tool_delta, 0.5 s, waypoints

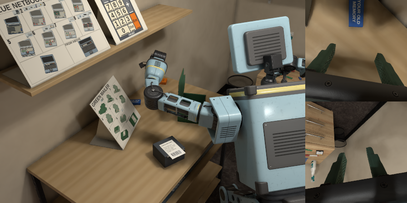R 715 929 1652, -14 76 63, -98 0 -21, 40. L -40 936 1589, -28 95 13, 20 -7 98, 77. Base. Camera 1075, -1 55 83, 100 2 0

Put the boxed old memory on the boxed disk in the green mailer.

R500500500 L556492614515506482497 B500500500
